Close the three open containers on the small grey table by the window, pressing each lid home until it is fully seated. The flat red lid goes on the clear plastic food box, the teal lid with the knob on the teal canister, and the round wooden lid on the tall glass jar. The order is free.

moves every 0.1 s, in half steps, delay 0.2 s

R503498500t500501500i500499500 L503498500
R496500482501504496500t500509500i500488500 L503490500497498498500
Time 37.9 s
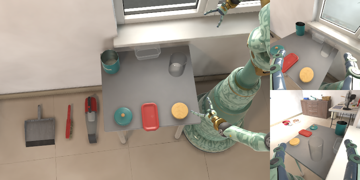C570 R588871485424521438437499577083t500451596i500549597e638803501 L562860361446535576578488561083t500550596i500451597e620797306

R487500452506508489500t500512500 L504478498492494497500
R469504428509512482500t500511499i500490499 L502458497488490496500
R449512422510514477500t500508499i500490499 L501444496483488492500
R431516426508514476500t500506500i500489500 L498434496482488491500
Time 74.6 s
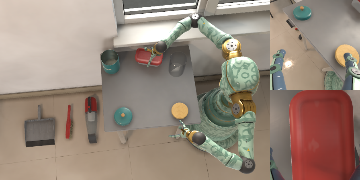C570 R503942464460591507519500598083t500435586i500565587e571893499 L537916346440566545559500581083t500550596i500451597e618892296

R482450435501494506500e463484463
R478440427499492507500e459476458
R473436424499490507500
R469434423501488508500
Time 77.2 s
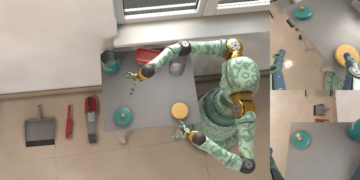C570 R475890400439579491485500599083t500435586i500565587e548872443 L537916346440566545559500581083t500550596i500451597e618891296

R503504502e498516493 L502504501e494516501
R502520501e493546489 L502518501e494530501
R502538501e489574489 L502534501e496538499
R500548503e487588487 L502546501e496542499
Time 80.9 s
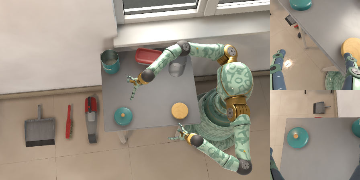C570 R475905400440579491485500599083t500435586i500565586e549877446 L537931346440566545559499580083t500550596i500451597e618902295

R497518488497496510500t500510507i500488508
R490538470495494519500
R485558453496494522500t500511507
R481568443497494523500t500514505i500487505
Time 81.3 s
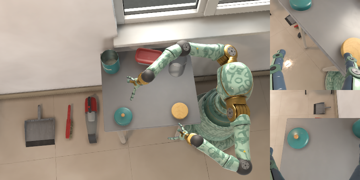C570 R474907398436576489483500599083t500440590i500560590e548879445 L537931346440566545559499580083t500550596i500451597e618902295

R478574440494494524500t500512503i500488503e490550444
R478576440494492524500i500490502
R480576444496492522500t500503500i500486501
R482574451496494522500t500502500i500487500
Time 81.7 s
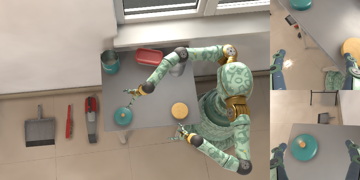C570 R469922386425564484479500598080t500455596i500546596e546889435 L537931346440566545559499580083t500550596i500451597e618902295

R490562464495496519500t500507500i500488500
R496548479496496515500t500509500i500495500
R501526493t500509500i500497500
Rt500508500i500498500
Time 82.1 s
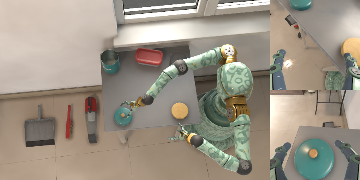C570 R465935376418553479475500597063t500459596i500533597e547899427 L537931346440566545559499580083t500550596i500451597e618902295

R505498504t500501501i500489499
Rt500498500i500499500
Rt500501500
Rt500503499
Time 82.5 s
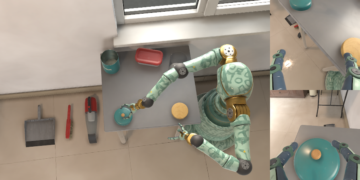C570 R464939375417551478474500597048t500469597i500528597e548903425 L537931346440566545559499580083t500550596i500451597e618902295

hold
R506496505
hold
hold
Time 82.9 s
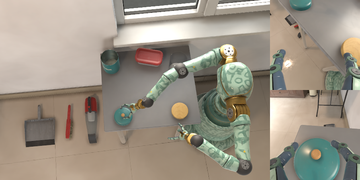C570 R464939375417551478474500597048t500470596i500529597e548903425 L537931346440566545559499580083t500550596i500451597e618902295

hold
R506516502t500505500i500495500
R506532502e503538492
R503540502t500505500i500495500e510548490
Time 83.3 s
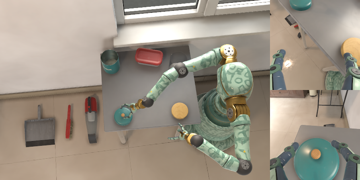C570 R465939375417551478474500597048t500470596i500529597e548902425 L537931346440566545559499580083t500550596i500451597e618902295

R504540505t500505500i500495500e509544485
R505532504t500503500i500495500
R505522504t500510498i500484496
R505510504t500504500i500494499
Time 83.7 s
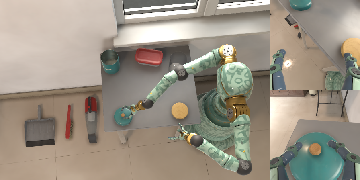C570 R465947375417551478474500597037t500476596i500524597e549910424 L537931346440566545559499580083t500550596i500451597e618902295

Rt500499501i500502501
Rt500496501i500507502
hold
Rt500505500i500495500
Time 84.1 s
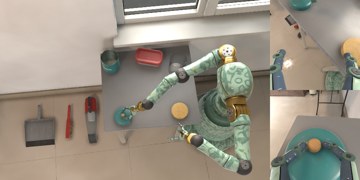C570 R464950375417551478474500597026t500480596i500517596e550913422 L537931346440566545559499580083t500550596i500451597e618902295

Rt500505500i500495500
Rt500505500i500495500
Rt500505500i500495500
Rt500505500i500495500
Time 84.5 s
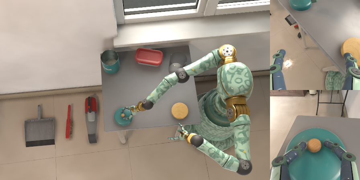C570 R464950375417551478474500597021t500483596i500516597e550913422 L537931346440566545559499580083t500550596i500451597e618902295

Rt500501500i500498500
Rt500507497i500488495
Rt500514493i500478489
Rt500520490i500472483
hold
Rt500519490i500473483
Rt500520490i500472483
hold
Rt500520489i500471482
R505492504
R505484504
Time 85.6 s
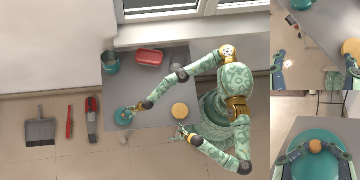C570 R464950375417551478474500597014t500487596i500512596e550913422 L537931346440566545559499580083t500550596i500451597e618902295

R502472507499502502500
R499460512499504502500
R496450522500506500500
R493442532500508500500
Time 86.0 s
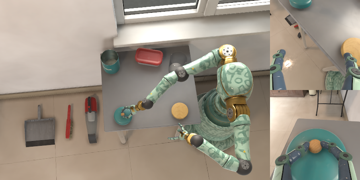C570 R464946375416550479475500597014t500488596i500512596e549911423 L537931346440566545559499580083t500550596i500451597e618902295

R489436547500508500500
R488432559500510500500
R489434573500510500500e488456554
R489438583498510499500e494456561
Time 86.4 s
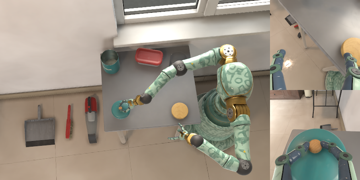C570 R461932385415550484482500598014t500488596i500512596e546902432 L537931346440566545559499580083t500550596i500451597e618902295

R489444590500510500500
R490450591500510500500
R493456594500508500500
R494462596500508500500
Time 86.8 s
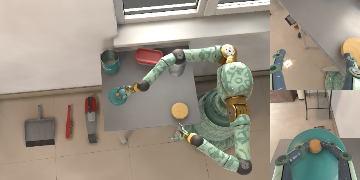C570 R458922400414551490488500599014t500488596i500512596e545895442 L537931346440566545559499580083t500550596i500451597e618902295

R494466599500508500500e509482557
R494470599500508500500e510482553
R495474602500508500500
R493478601499510502500
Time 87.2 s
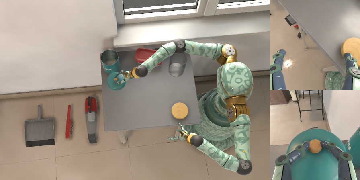C570 R456914421414551495494500600014t500488596i500512596e546891456 L537931346440566545559499580083t500550596i500451597e618902295

R490484601499510502500
R487490601500508500500
R481500597500508500500
R474506583500508500500
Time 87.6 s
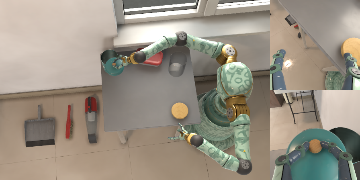C570 R453910442414550501501500600013t500488596i500512596e548889467 L537931346440566545559499580083t500550596i500451597e618902295

R470512558500506500500
R473514532500504500500
R486510515
R499504504
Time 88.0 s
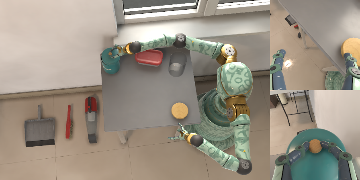C570 R447912457414551505506500600013t500488596i500512596e547893466 L537931346440566545559499580083t500550596i500451597e618902295

hold
hold
hold
hold
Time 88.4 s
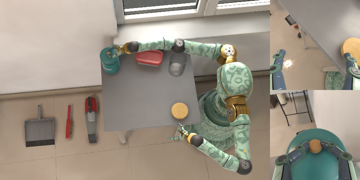C570 R445913458414551505506500600013t500488596i500512596e545896459 L537931346440566545559499580083t500550596i500451597e618902295

hold
R508498499
hold
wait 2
R506500499
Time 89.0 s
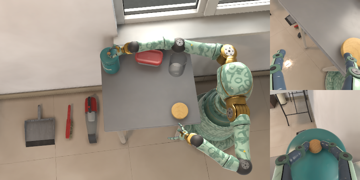C570 R445913458414551505506500600013t500488596i500512596e546895460 L537931346440566545559499580083t500550596i500451597e618902295

R506504499502500501500
R506506499
R504508501
R504508501
R506508499
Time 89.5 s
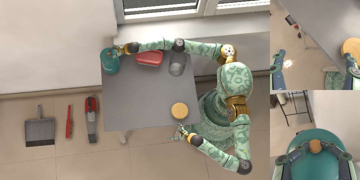C570 R445914458414550506506500600013t500488596i500512596e545896459 L537931346440566545559499580083t500550596i500451597e618902295

R507508501
R506508502
R506506502
R507506501
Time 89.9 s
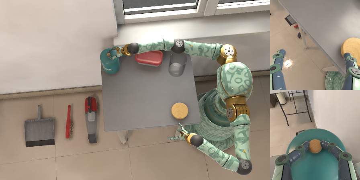C570 R445916458414550506506500600013t500488596i500512596e545897459 L537931346440566545559499580083t500550596i500451597e618902295

R507508501
R507508501
R507508501
R507508501
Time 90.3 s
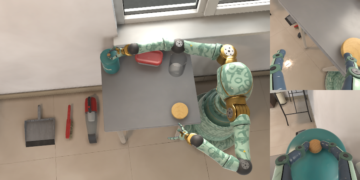C570 R445918458414550506506500600013t500488596i500512596e545898460 L537931346440566545559499580083t500550596i500451597e618902295

R506508502
R506512502
R504514501
R504498501
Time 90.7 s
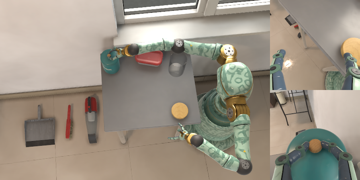C570 R445920458414550506506500600014t500487596i500512596e545899460 L537931346440566545559499580083t500550596i500451597e618902295

hold
hold
hold
hold
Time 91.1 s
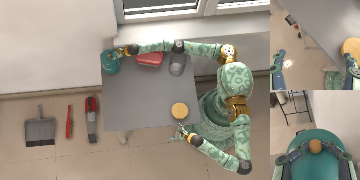C570 R445920458414550506506500600014t500488595i500512596e545899460 L537931346440566545559499580083t500550596i500451597e618903295

hold
Rt500512495i500480491 L510496510498508499500
R507498501t500502499i500496499 L514494524495516496500
Rt500498500i500502500 L521504544492522497500
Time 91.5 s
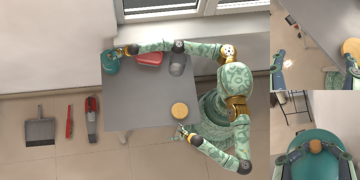C570 R445920458414550506506500600014t500488595i500512596e545899460 L537931346440566545560499580083t500550596i500451597e618902295

R506492502t500497500i500503500 L528518562494526495500
R515466504501498498500t500492500i500508500 L532528570494526495500
R528440509501496496500t500479501i500520500 L531530574494524495500
R547426521499492494500t500476501i500527500 L530530576494524495500
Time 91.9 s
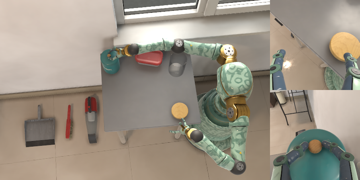C570 R445917458414551505506499600022t500483596i500516597e546897462 L542934358452571552574500567083t500550596i500451597e611916297

R565426530499490494500t500480500i500521500 L528528575494524495500
R577432537501488493500 L525526572494524495500
R582442541500488490500i500504499e553472579 L519522567495522496500
R583452544500486490500e555476570 L510518553495518496500
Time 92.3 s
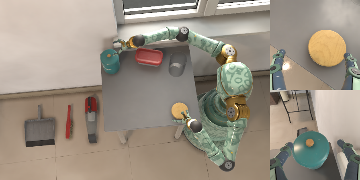C570 R457902464416555500499499600072t500458597i500541597e554889480 L548941374465575556585500553083t500550596i500451597e601929304

R579458541499486492500 L503512535497514498500
R566468533499488492500 L501506518498508499500
R547478524501490493500
R526490512501492496500
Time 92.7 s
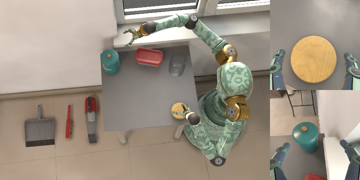C570 R473893472420560492490500599075t500457596i500542597e566885494 L549944382472577557590500544083t500550596i500451597e594934309

hold
hold
hold
hold
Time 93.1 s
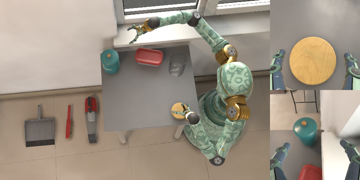C570 R476892474422562489486499599075t500457596i500543597e568886496 L549944382472577557590500544083t500550596i500451597e594935309

hold
R500498497 L502498497
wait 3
Lt500501500i500499500
Lt500507497i500493497
Lt500515491i500485491
Lt500519485i500480485
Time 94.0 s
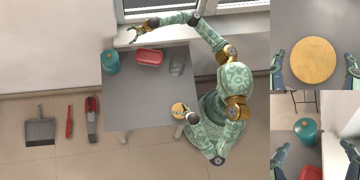C570 R476892474422562489486499599075t500457596i500543597e567885495 L549944382472577557590500544083t500550596i500450597e594934309

Lt500516486i500483486
Li500489490
hold
hold
